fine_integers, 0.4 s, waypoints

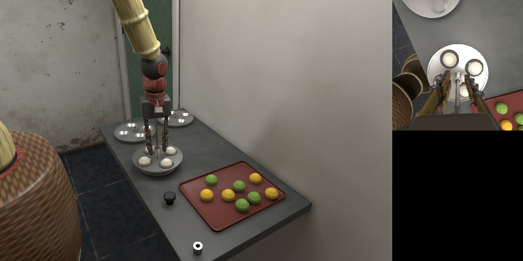R 495 18 841, 0 0 -100, 91 -42 0, 34. Base. Camera 87 -620 1323, 59 64 -49, 75 -66 4
49538,1826,84098,26453,16934,-85,3438,0,0,0

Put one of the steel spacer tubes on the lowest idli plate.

49406,1676,84298,24045,20188,-123,3041,14,12,0
